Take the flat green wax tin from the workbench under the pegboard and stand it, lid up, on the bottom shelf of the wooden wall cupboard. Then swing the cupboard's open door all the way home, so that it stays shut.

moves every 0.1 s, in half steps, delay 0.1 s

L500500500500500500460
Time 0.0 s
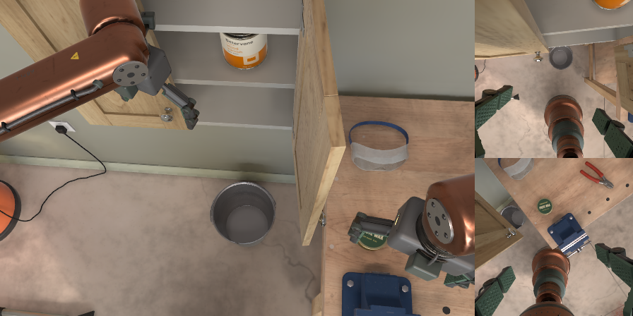C566 R549673279500600500589500454138e576621198 L446678353500600500589500454138e374627301

R502500505 L503502495500500500460
R506500514 L508506488503500499460
R517500530 L521512475504502497500
R528500549 L537520460507502495500
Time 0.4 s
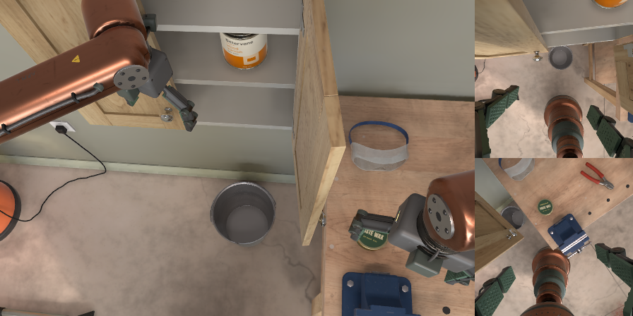C566 R549673281500600500589500454138e575621199 L447679352500600501589500454119e374627301

R536500564 L555530442510504494500
R539500572 L569540426513504491500
R534500563 L576546415513504491500e496500498
R524498547 L580548408514504489500e504502502
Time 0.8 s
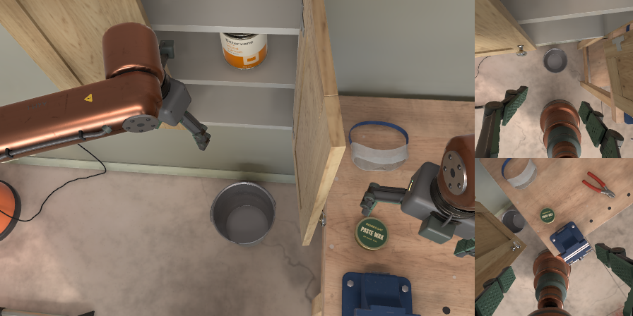C566 R555673292499600499589500454138e572623207 L456685342504600507588500452097e372628301

R514498527 L580546408514506489500e513502504
L583548407512506488500e523502507
R503500504 L583548407512506488500
L582550408512506488500
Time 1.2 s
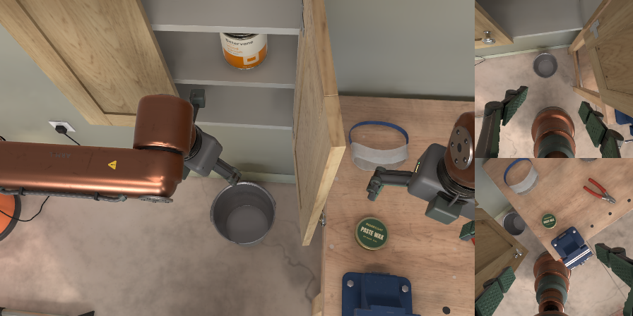C566 R558673297500600500589500454138e569624212 L471693326510598516586499450097e374628302

R500500500 L582548408514506489500
L582548408514506489500
L582548408515506487500
L582548408515506487500e582514509
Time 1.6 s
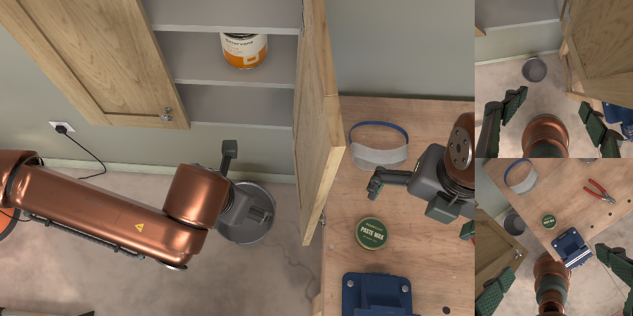C566 R558673297500600500589500454138e569624212 L487703308518595526584499446097e387630304

L582548408515506487500e590514506
L582548408514506489500e601518502
L582548408512504488500e608522497
L582550408512506488500
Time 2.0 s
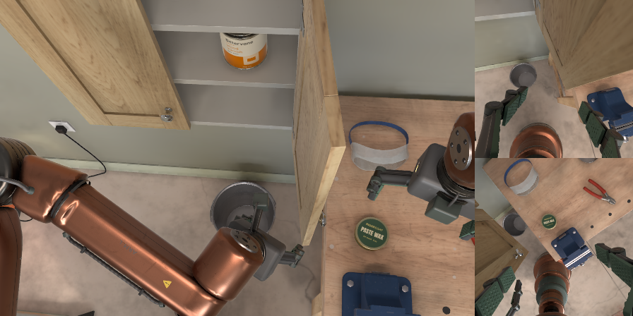C566 R558673297500600500589500454138e569624212 L500711294524591533583498444097e400632305

L585550415515506487500
L588554423517506488500
L596560439518506486500
L601566460518506486500e610558471
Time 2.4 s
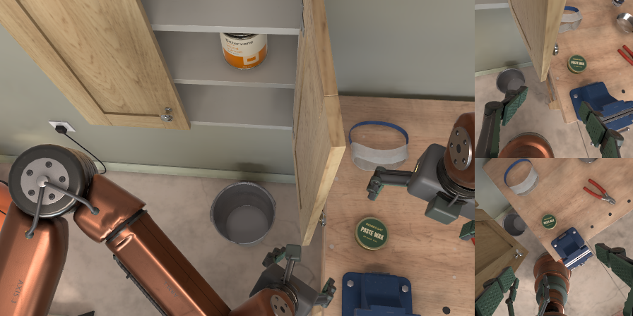C566 R558673297500600500589500454138e569624212 L516720280531586540581498441097e421638303

Re500500500 L604570488519508485500e594562470
L602572518519508485500
L596570546518508486500
L587566568517506488500e531566491
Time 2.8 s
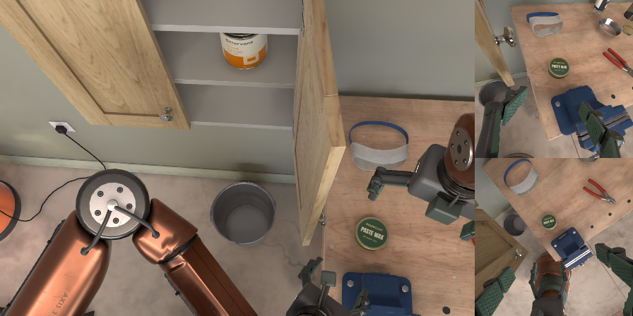C566 R558673297500600500589500454138e569624212 L534732278539578548579499438097e440648298

L579560585514506489500e520562494
L572556595514504489500e513554495
L562550592511504490500e508552497
L551544582511504492500e509546495
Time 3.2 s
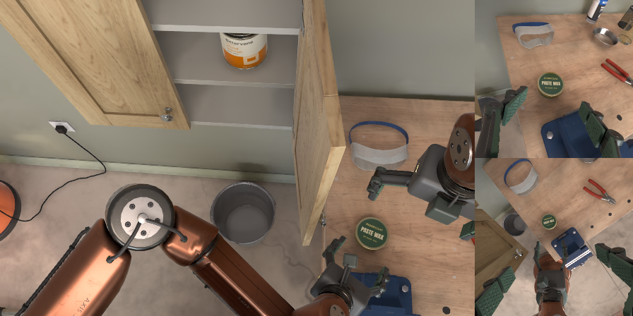C566 R558673297500600500589500454138e569624212 L548743292545572553577500436097e446660295

L539534566508504493500
L527522546
L512512530504502497500
L504504515
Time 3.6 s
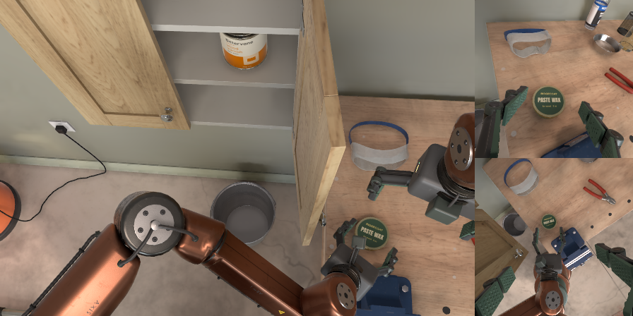C566 R558673297500600500589500454138e569624212 L555749302548568556576500435097e447667294

hold
hold
hold
hold
L503508504
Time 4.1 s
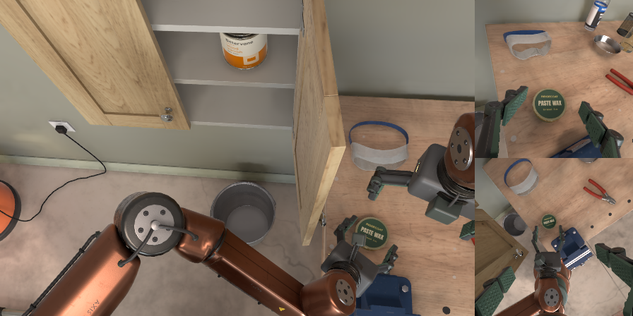C566 R558673297500600500589500454138e569624212 L555749303549567556575500434097e447668295

L507518508
L515540516
L521556521e516544485
L520564523e518548482
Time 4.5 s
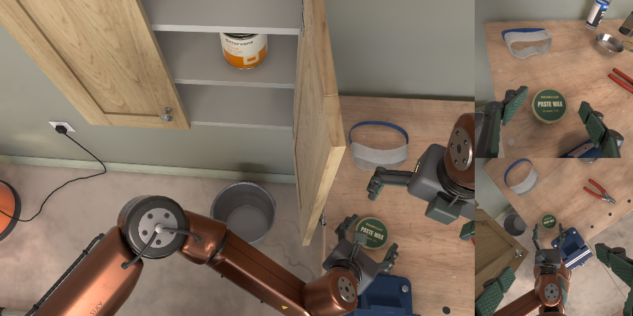C566 R558673297500600500589500454138e569624212 L558755306549567556575500434097e449673293

L518560522e515546483
L513552515e512540484
L511544510
L507532508
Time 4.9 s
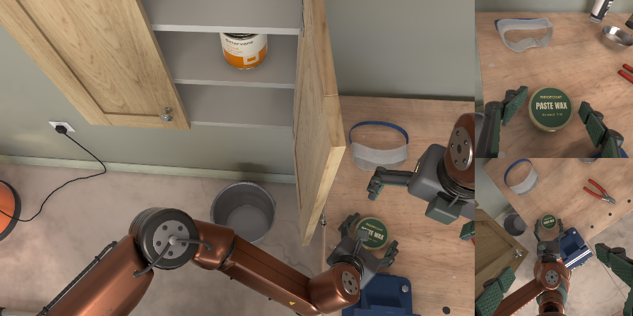C566 R558673297500600500589500454138e569624212 L561765309549567556575500434097e451680290

L504526506
L501516503
hold
hold
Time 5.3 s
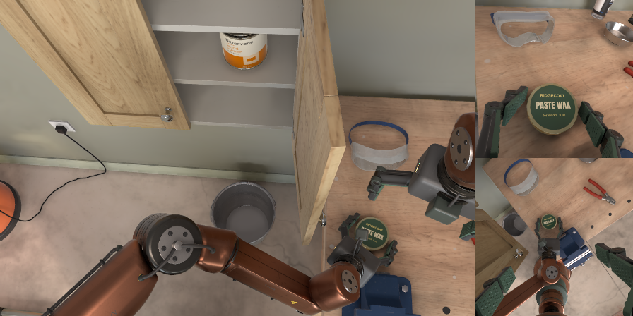C566 R558673297500600500589500454138e569624212 L561769310549567556575500434097e452683289

hold
L500500500500500500460
L500500500500500500460
L500500500500500500460
L498498499500500500460
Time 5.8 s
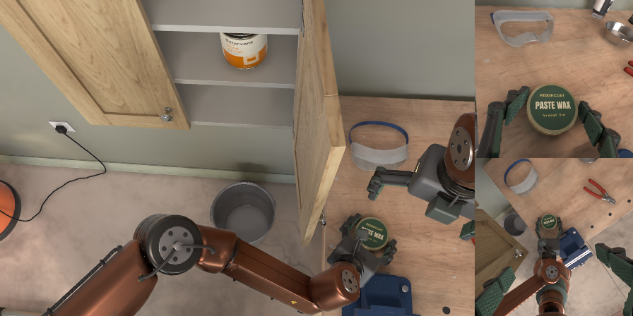C566 R558673297500600500589500454138e569624212 L561769310549567556575500434089e452683289

L498498499500500500460
L500498500500500500490
L500498500500500500490
L500498500500500500490
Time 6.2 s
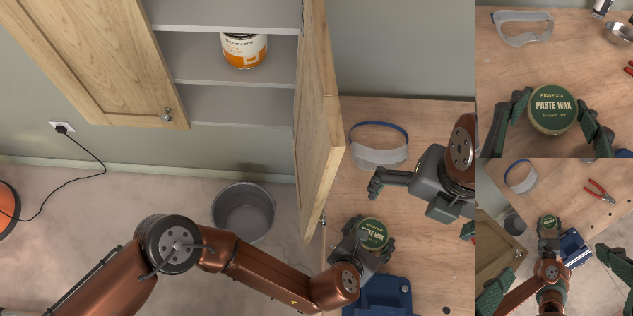C566 R558673297500600500589500454138e569624212 L561769310549567556575500434082e452683289

hold
L498488499
L497474496
L495448496e493460514
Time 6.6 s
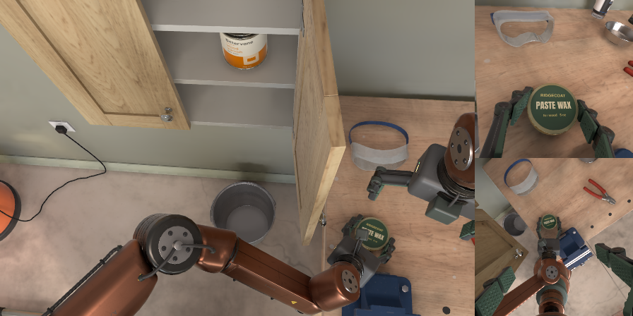C566 R558673297500600500589500454138e569624212 L561767310549567556575500434081e451682289

L493426492e491442518
L486398487500498500500e488422521
L482382478500496500500e487412518
L467384462500490500500e487414514
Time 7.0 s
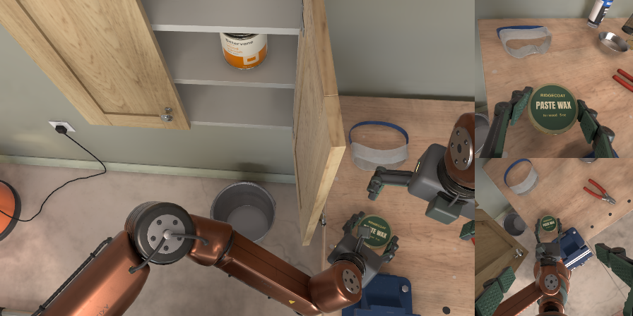C566 R558673297500600500589500454138e569624212 L559752308549567556576500435081e449670293

L451400445500482500500e493426505
L432428425500474500500e501448498
L417452414502468501500e511466490
L403470411502464501500e515478487
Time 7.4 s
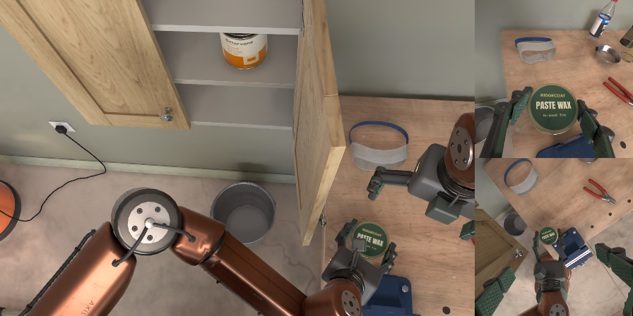C566 R558673297500600500589500454138e569624212 L551738298543567561582499443081e448661294

L392478419501464503500e511484490
L379484437499466502500e497490501
L371488458499468502500e483496512
L364494483500470500500e463502527
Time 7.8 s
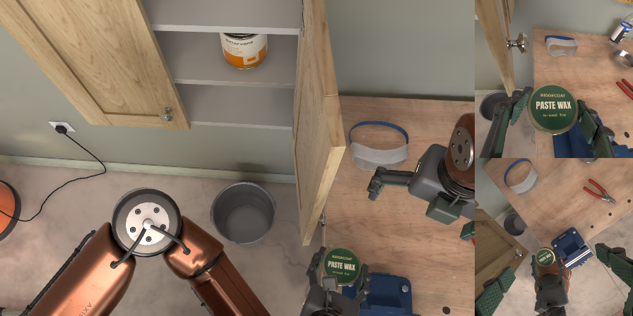C566 R558673297500600500589500454138e569624212 L529734284528567569593499463081e448658294

L362500505500474500500e451500532
L365504531501478503500e431498542
L375504553501480503500e418494545
L391504579501484503500e404492547
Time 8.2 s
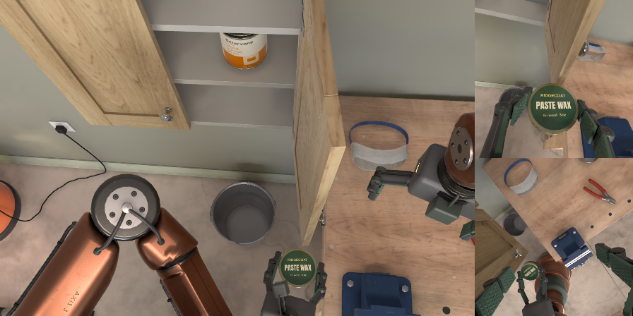C566 R558673297500600500589500454138e569624212 L509734286520567572596499474081e440657298

L412504600500488500500e394488545
L437504618500492500500e396482537
L456502628
L468500631
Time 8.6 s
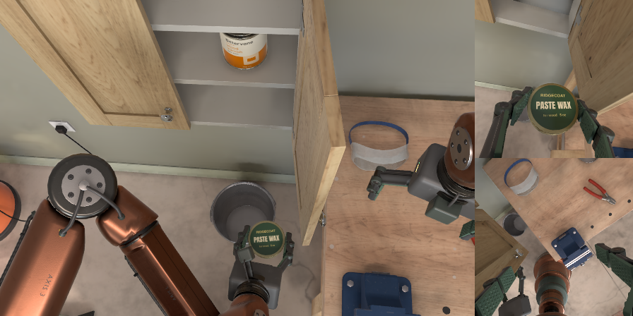C566 R558673297500600500589500454138e569623212 L493735307515567573598500481081e418654307

L473502634
L475502635e422490514
L477500635e431486509
L478498634
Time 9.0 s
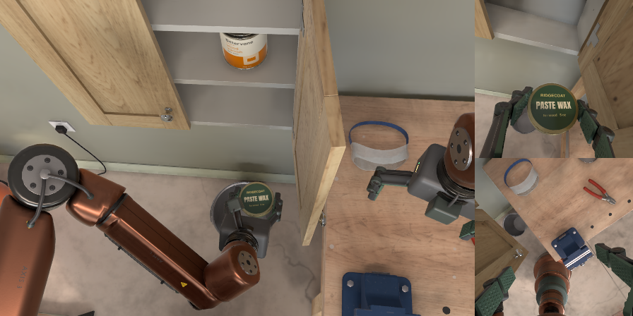C566 R558673297500600500589500454138e569623212 L489736328514567573598500481081e407654310

L480496630
L479498617500500500500
L484500599e472500502
L488498572e482498500
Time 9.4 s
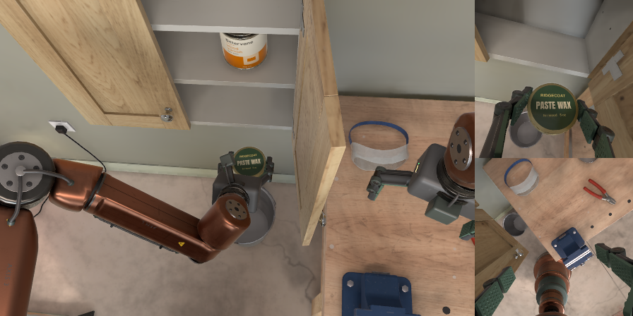C566 R558673297500600500589500454138e569624212 L486736350514567573598500481081e397653310

L492498545e490500502
L496498522e496498500
hold
hold
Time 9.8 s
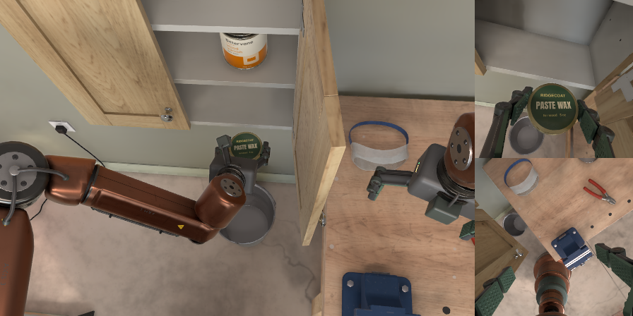C566 R558673297500600500589500454138e569624212 L484736358514567573598500481081e394652310

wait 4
L499496497
hold
hold
L501498498
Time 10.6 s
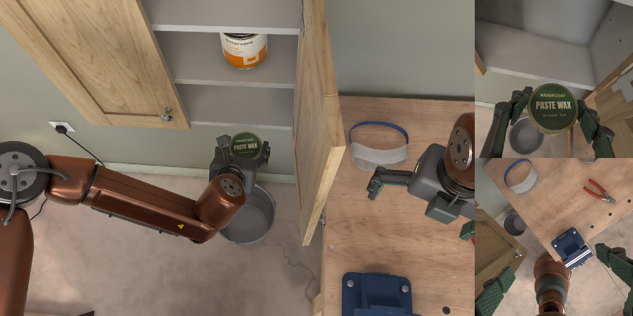C566 R558673297500600500589500454138e569624212 L484736358514567573598500481081e395652310

hold
hold
hold
L501500507
L502500519
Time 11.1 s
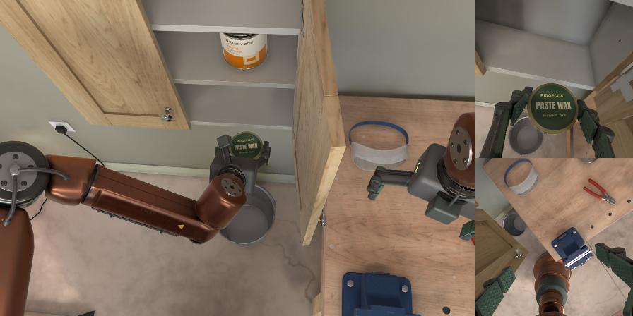C566 R558673297500600500589500454138e569624212 L484736358514567573598500481081e395652310

L506502538
L511502556
L515502576e517514502
L517502588e524512501
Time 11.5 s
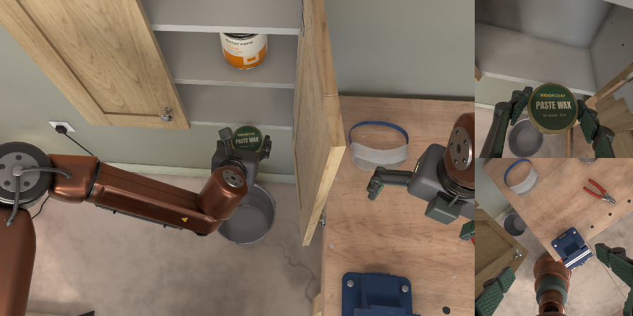C566 R558673297500600500589500454138e569624212 L485736364514567573598500481081e396654311

L520502596e531512500
L519504594
L517504584
L514504569
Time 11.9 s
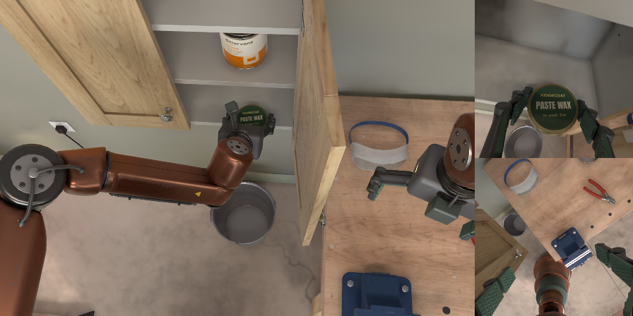C566 R558673297500600500589500454138e569624212 L489738380514568572598500481081e401656311

L510506549
L506510534
L504512524
L505512518503500499518
